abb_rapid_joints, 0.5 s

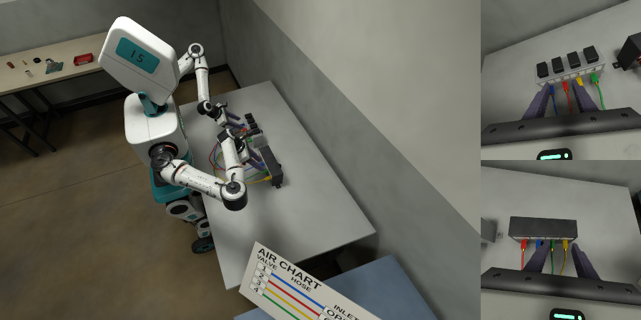R joints 96 51 -101 135 -124 90 93, 448 -217 147, 52 -17 -84, -16 -98 10, 54. L joints 107 27 -123 135 -137 82 110, 448 123 121, 68 5 -73, -9 -98 -15, 54. Torso joints 397. Base. Camera 221 -841 1102, 12 58 -81, 94 -32 -9
T_ROB_R: MoveAbsJ [96.0,50.7,-100.7,134.8,-124.1,90.4,93.4], vmax, fine, tool0;
T_ROB_R: g_MoveTo 53.6;
T_ROB_L: MoveAbsJ [107.4,27.3,-123.1,135.4,-137.0,81.6,110.2], vmax, fine, tool0;
T_ROB_L: g_MoveTo 53.6;
Set_torso [397.0];
Set_base [0.0,0.0,0.0];

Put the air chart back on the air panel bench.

T_ROB_R: MoveAbsJ [101.6,63.1,-97.3,127.9,-115.4,96.9,78.6], vmax, fine, tool0;
T_ROB_R: g_MoveTo 59.4;
T_ROB_L: MoveAbsJ [112.6,34.9,-122.2,135.4,-131.9,72.8,98.3], vmax, fine, tool0;
T_ROB_L: g_MoveTo 59.4;
